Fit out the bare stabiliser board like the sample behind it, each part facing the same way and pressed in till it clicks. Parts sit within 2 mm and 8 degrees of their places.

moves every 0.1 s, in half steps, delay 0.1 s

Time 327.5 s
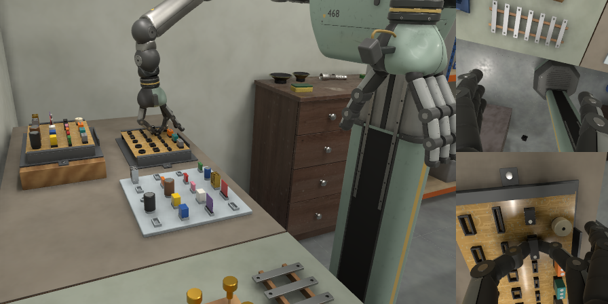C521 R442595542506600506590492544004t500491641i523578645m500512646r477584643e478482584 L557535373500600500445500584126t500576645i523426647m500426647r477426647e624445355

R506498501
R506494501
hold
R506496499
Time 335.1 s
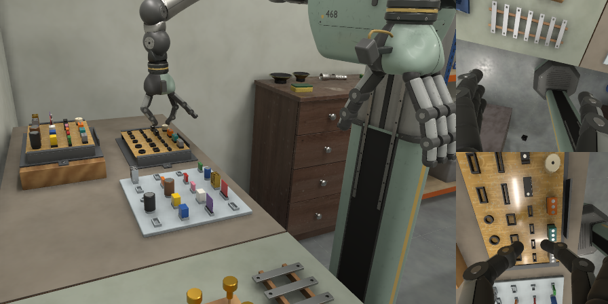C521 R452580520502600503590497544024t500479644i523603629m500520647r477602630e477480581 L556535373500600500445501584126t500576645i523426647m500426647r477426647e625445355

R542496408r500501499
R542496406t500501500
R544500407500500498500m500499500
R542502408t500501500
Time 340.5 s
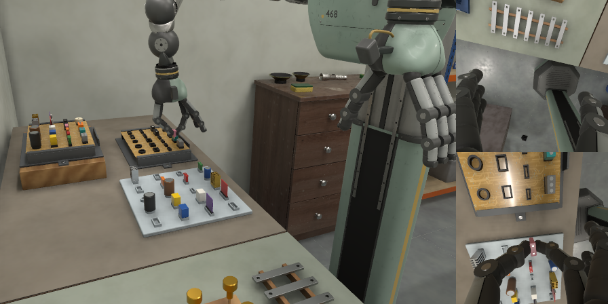C521 R462578498507600504589492544000t500492644i523577645m500508646r477579645e468475564 L556535373500600500445500584126t500576645i523426647m500426647r477426647e625445355

R462510594
R462514594502500500500
R463518590
R465522585
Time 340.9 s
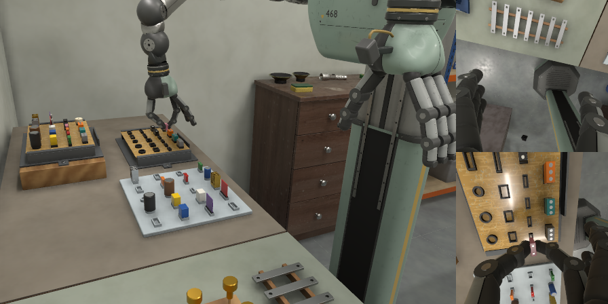C521 R453581518508599506589490544000t500492644i523577645m500508646r477579645e474477577 L556535373500600500445500584126t500576645i523426647m500426647r477426647e625445355

R469526575502500500500
R477530555
R486528534500500500500
R494524515
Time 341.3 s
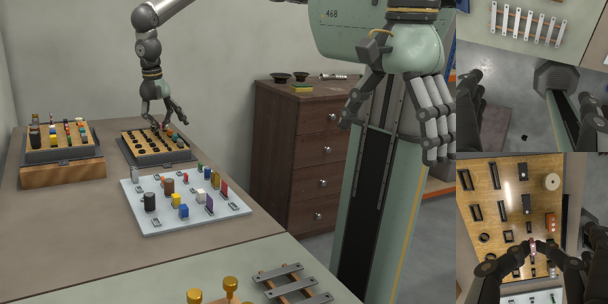C521 R447587532509599507589489544000t500492644i523577645m500508646r477579645e477480582 L556535374500600500445501584126t500576645i523426647m500426647r477426647e625445355

R501516504
hold
R502500500
hold
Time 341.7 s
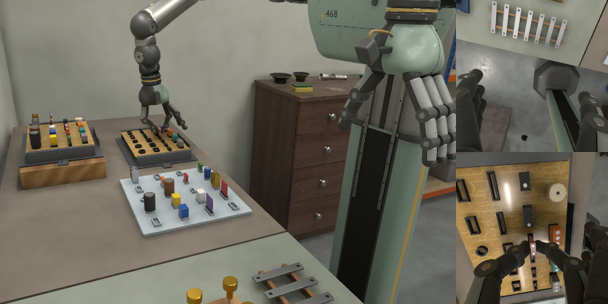C521 R446590533509599506589489544000t500492644i523577645m500508646r477579645e477481581 L556535373500600500445501584126t500576645i523426647m500426647r477426647e625445355

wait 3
R504496497
hold
Rm500459469r500499500
R502498500
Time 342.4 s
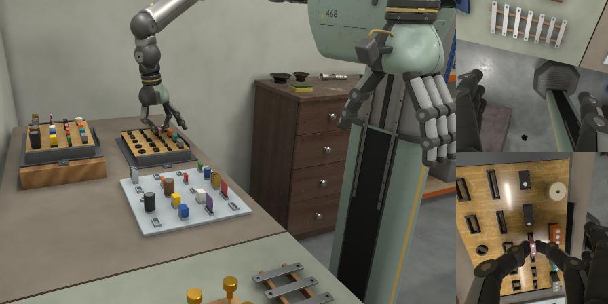C521 R446590533509599506589489544000t500492644i523577645m500508646r477578645e477481581 L556535373500600500445501584126t500576645i523426647m500426647r477426647e625445355

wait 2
R500500500503500496500
R500504500505498489500
R500508498
R502512500502500498500
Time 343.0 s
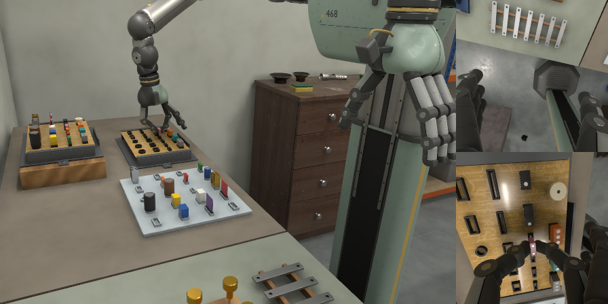C521 R446591533514599509588484544000t500492644i523577645m500508646r477578645e474481577 L556535373500600500445501584126t500576645i523426647m500426647r477426647e625445355

hold
hold
hold
hold
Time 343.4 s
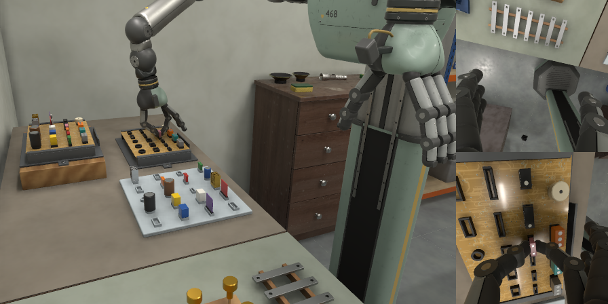C521 R446592533514599509588483544000t500492644i523577645m500508646r477578645e474481577 L556535373500600500445501584126t500576645i523426647m500426647r477426647e625445355

R500510500
R500520500
R502526502
R502528502t500525485m500459471
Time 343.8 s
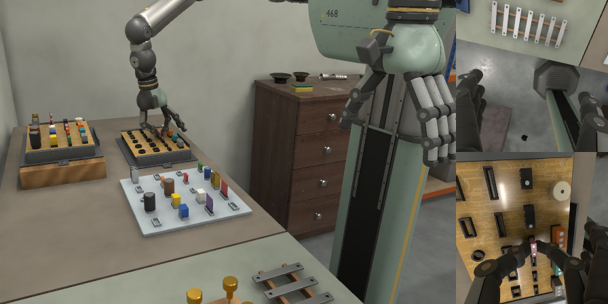C521 R446593533514599509588483544000t500493643i523577645m500509646r477578645e473482576 L557535373500600500445500584126t500576645i523426647m500426647r477426647e625444355

R502512502
R502496502
R502494502
hold
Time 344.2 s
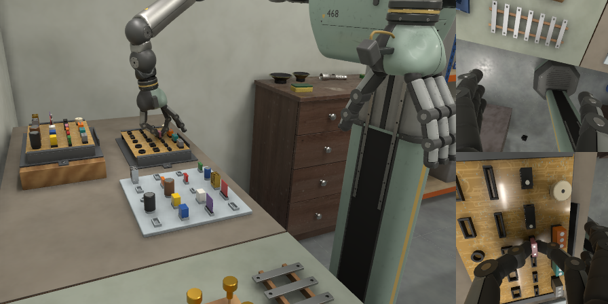C521 R446593533515599509588483544000t500493643i523577645m500509646r477578645e474482576 L556535373500600500445501584126t500576645i523426647m500426647r477426647e625445355

R504496501
hold
Rt500519489m500467479
Rt500507497m500488495
